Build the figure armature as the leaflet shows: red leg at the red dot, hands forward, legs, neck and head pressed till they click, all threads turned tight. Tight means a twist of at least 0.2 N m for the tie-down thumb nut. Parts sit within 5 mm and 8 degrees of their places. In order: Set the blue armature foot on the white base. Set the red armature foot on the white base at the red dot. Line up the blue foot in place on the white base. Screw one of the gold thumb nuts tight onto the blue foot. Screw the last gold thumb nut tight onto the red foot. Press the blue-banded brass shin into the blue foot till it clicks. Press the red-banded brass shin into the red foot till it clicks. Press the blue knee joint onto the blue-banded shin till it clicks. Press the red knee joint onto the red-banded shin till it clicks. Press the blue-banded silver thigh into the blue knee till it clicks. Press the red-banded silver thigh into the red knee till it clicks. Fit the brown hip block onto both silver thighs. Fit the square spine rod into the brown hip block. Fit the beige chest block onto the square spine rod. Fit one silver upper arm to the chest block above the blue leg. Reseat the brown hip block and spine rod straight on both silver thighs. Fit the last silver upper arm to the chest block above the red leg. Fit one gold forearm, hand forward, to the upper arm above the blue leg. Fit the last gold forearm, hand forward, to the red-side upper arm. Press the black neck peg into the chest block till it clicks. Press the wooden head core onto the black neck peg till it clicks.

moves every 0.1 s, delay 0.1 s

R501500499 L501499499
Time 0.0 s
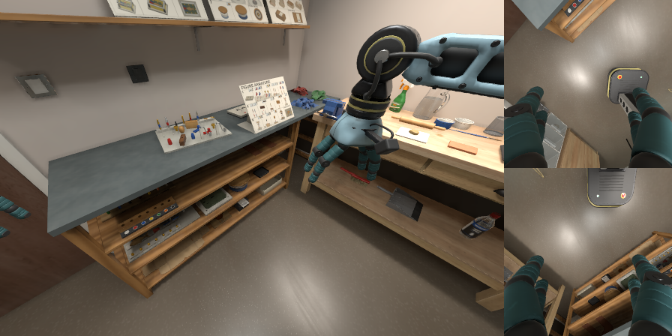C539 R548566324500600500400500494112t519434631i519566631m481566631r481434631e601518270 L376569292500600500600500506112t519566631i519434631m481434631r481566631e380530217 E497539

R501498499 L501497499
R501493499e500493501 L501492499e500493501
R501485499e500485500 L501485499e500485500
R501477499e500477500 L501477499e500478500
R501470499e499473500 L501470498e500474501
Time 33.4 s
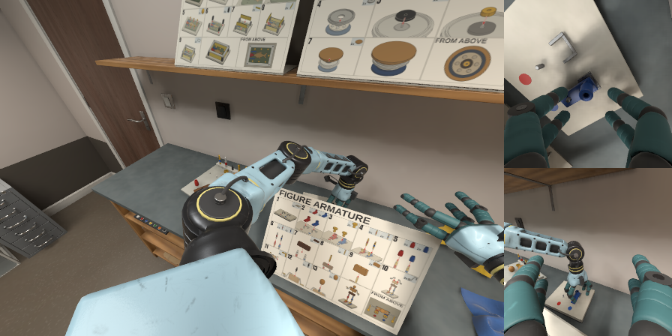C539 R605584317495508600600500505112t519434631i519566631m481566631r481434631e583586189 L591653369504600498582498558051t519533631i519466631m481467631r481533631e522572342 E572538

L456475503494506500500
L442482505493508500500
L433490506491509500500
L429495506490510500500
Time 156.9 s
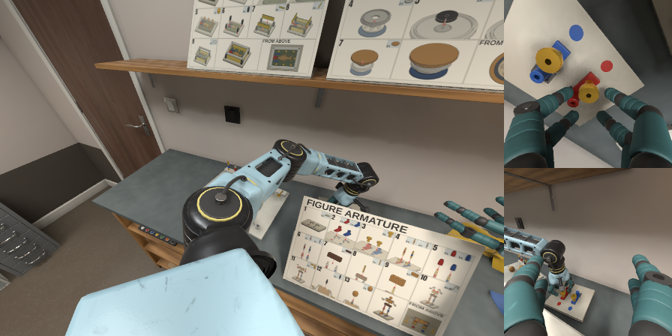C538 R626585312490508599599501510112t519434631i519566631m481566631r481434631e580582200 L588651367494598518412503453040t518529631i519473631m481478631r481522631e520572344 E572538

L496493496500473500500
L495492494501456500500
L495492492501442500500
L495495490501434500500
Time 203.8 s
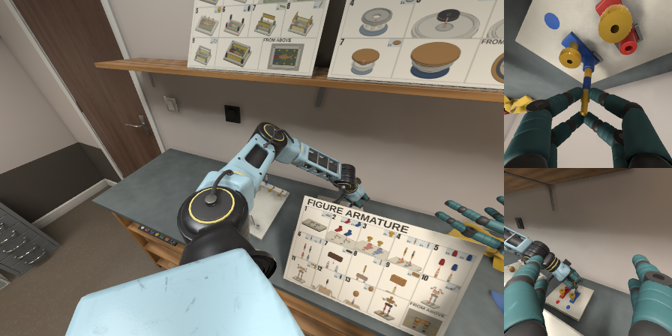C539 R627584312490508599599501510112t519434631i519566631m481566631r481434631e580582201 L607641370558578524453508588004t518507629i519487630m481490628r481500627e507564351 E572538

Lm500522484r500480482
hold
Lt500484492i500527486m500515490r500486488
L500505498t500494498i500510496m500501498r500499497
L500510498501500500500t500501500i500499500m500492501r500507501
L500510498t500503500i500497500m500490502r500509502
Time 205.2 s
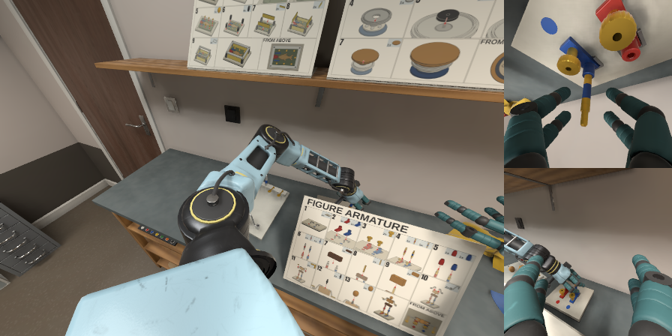C538 R626584312490508599599500510112t519434631i519566631m481566631r481434631e580582201 L607644370558577525453507588045t518531631i519470631m481468630r481531630e508565350 E572538

L498481499
L492469502499500501500m500501500r500499500
L484463506499499502500
L466470515497498505500
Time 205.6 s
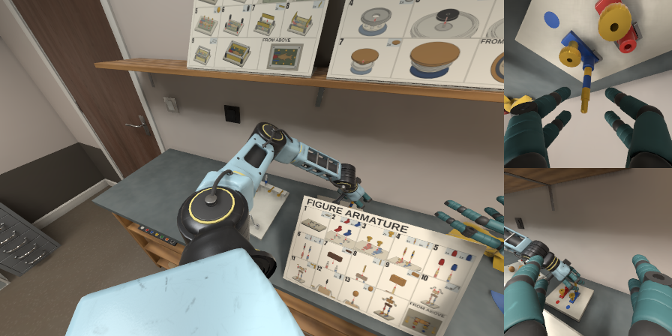C539 R626584312490508599599501510112t519434631i519566631m481566631r481434631e580582200 L607639370558578524453507588044t518530631i519470631m481468631r481532631e505563351 E572538

L450482524496498507500m500501500r500499500
L437493532495497509500r500499500
L432498535494497510500m500501500
L430499536494497510500
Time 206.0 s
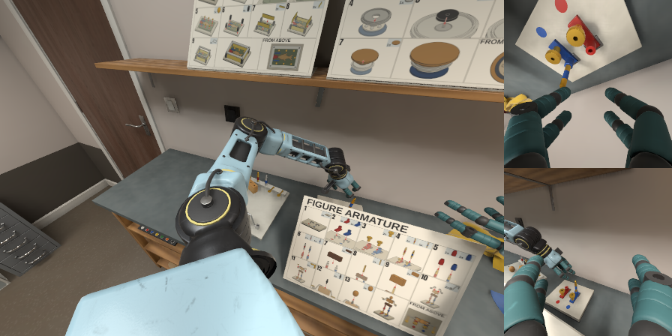C538 R626584312490508599599501510112t519434631i519566631m481566631r481434631e580582201 L592631378552582523450507587044t518530631i519470631m481469631r481531631e492561354 E572538

L430500535494497511500
L430500535495496511500
L430500535495496511500
L429500536495496511500
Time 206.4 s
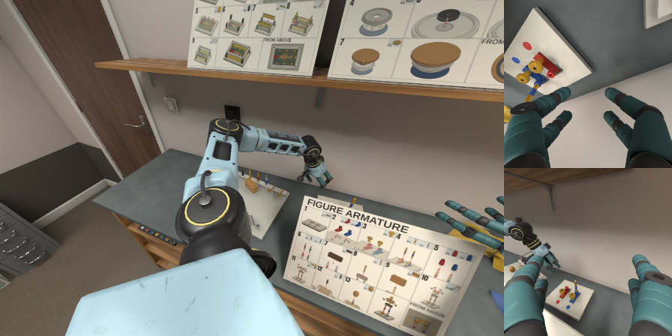C539 R627584312490508599599501510112t519434631i519566631m481566631r481434631e580582200 L569632390541589519446507584044t518530631i519470631m481470631r481530631e476562354 E572538

L429500536495496511500
L429500536495496511500
L429500536495496511500
L430501535496496511500
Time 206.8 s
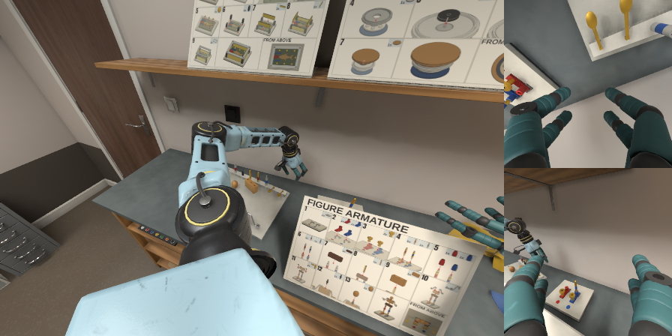C539 R627584312490508599599501510112t519434631i519566631m481566631r481434631e580582200 L545632403529594515442505581044t518530631i519470631m481470631r481530631e467563352 E572538

L432503534496496511500
L437506532497496510500
L443510529497496509500
L457514521498497507500
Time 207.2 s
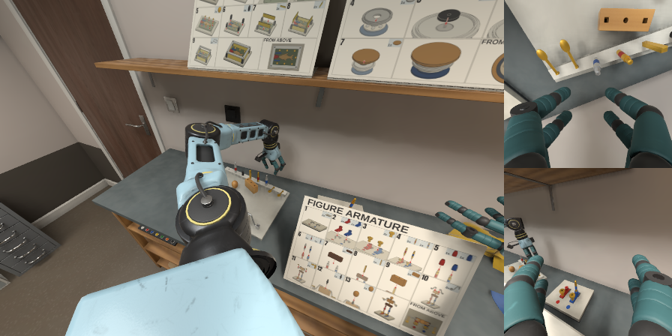C539 R627584312490508599599501510112t519434631i519566631m481566631r481434631e581582200 L522633415517598511438502578044t518530631i519470631m481470631r481530631e464563351 E572538

L472515513499498505500
L485511506
L493505502
hold
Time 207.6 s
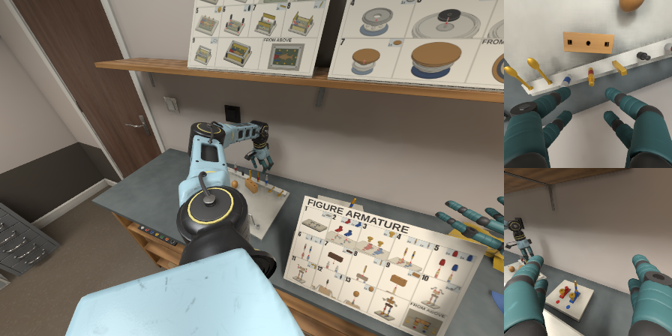C539 R627584312490508599599501510112t519434631i519566631m481566631r481434631e581582200 L510638421511599509436500577044t518530631i519470631m481470631r481530631e466563352 E572538

hold
hold
L499507499t500495500i500505500m500505500r500495500
L498514499
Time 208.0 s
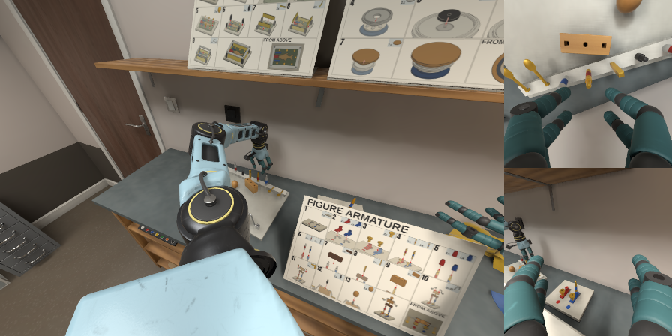C539 R627584312490508599599501510112t519434631i519566631m481566631r481434631e581582200 L510639421511599509436500577044t518530631i519470631m481470631r481530631e466563352 E572538

L498520499t500495500m500505500r500495500
L498520499t500495500i500505500m500505500r500495500
L499518498t500495500i500505500m500505500r500495500
L499513498t500495500i500505500m500505500r500495500
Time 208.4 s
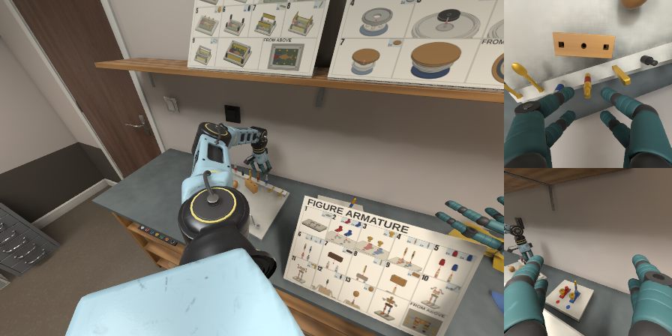C539 R627584312490508599599501510112t519434631i519566631m481566631r481434631e580582200 L509646421510599509436500577032t518523631i519475631m481475631r481525631e469564352 E572538

L499507498t500495500i500505500m500505500r500495500
Lt500495500i500505500m500505500r500495500
Lt500495500i500505500m500505500r500495500
Lt500495500i500505500m500505500r500495500
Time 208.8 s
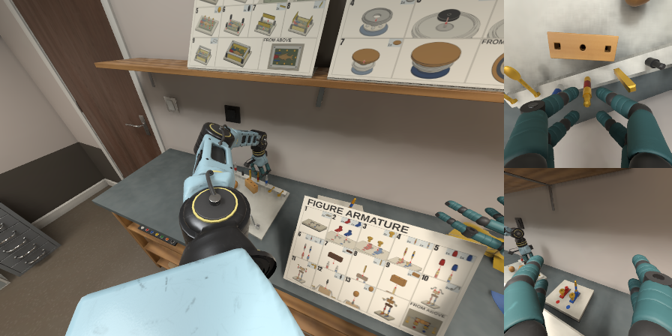C539 R627584312490508599599501510112t519434631i519566631m481566631r481434631e580582200 L509649421510599509436500577020t518517631i519481631m481481631r481519631e471564353 E572538

Lt500495500i500505500m500505500r500495500
Lt500495500i500505500m500505500r500495500
Lt500495500i500505500m500505500r500495500
Lt500495500i500505500m500505500r500495500
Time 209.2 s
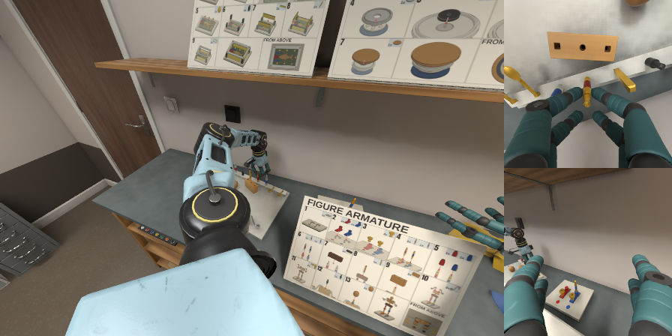C539 R627584312490508599599501510112t519434631i519566631m481566631r481434631e580582200 L509649421510599509436500577009t518512631i519486631m481486631r481514631e471564353 E572538

Lt501500500i500499500m500505500r500495500
Lt500501499m500505500r500495500
Li500500499m500505500r500495500
Lt500498499i500502499m500503500r500497500
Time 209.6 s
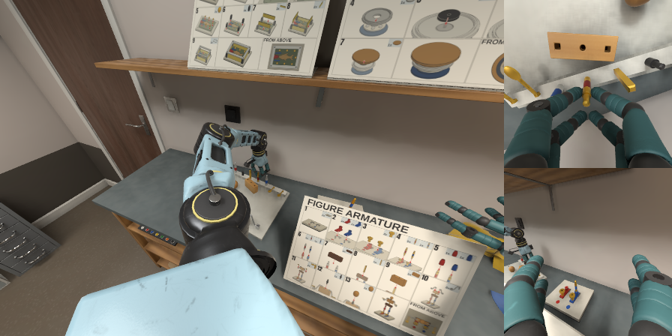C539 R627584312490508599599501510112t519434631i519566631m481566631r481434631e580582200 L509649421510599509436500577010t519511631i519485632m481492631r481508631e471564353 E572538

Lt500490496i500515494m500512494r500488494
Lt500481491i500527486m500524485r500476485
Lt500476487i500535478m500531477r500468477
Lt500478487
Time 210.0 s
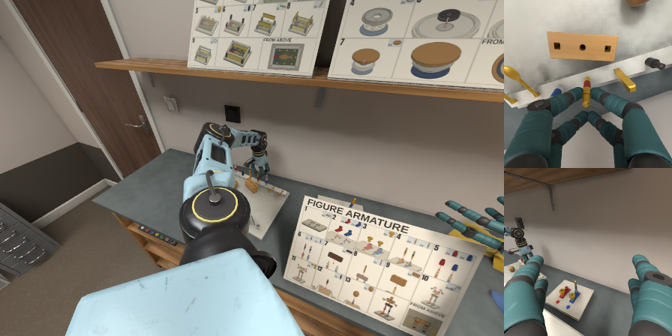C539 R627584312490508599599501510112t519434631i519566631m481566631r481434631e580582200 L509649421510599509436500577005t518509630i519488631m481495630r481505630e471564353 E572538

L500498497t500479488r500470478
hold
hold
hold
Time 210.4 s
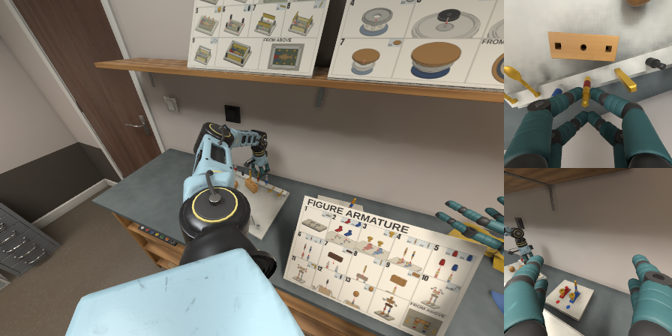C539 R627584312490508599599501510112t519434631i519566631m481566631r481434631e580582200 L510649421510599509436500577004t518508630i519488631m481495630r481505630e471564353 E572538

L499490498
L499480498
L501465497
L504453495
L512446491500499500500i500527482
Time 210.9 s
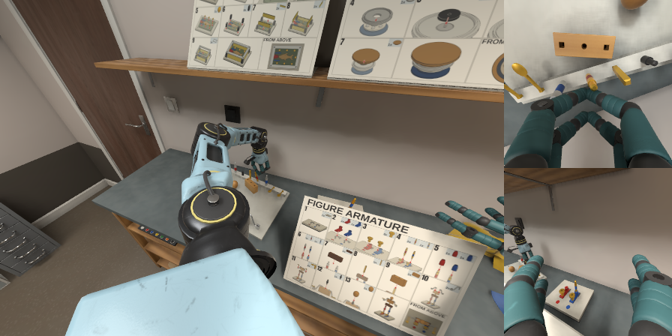C539 R627584312490508599599501510112t519434631i519566631m481566631r481434631e580582200 L510643421511599509436500577000t518503628i519494628m481495630r481505630e468563352 E572538

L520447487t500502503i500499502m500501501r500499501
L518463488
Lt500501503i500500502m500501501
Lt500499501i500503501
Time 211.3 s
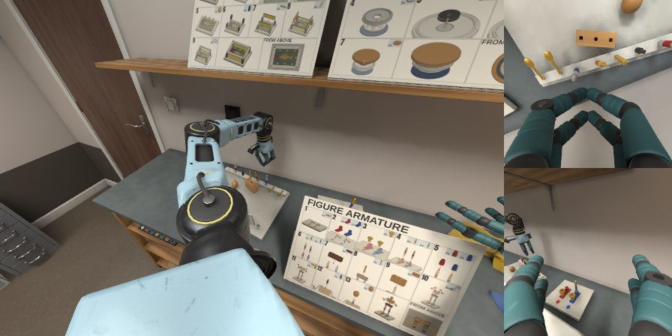C539 R627584312490508599599501510112t519434631i519566631m481566631r481434631e581582201 L515626418511599510435499576000t518505630i519492630m481494631r481507631e464562351 E572538

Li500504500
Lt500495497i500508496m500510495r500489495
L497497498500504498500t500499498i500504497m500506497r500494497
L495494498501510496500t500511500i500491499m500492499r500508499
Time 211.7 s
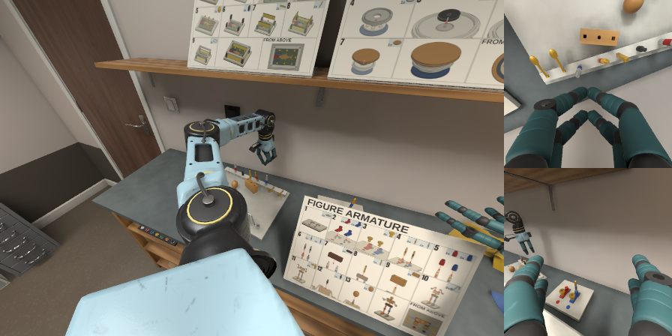C539 R627584312490508599599501510112t519434631i519566631m481566631r481434631e580582200 L516625418510599509435500576000t518505631i519492632m481494632r481506632e464562351 E572538

L491497498501520492500t500519501i500480500m500479500r500521500
L487502498502530488500t500523501i500478501m500477500r500523500
L484508498504537485500
L482511499507541483500
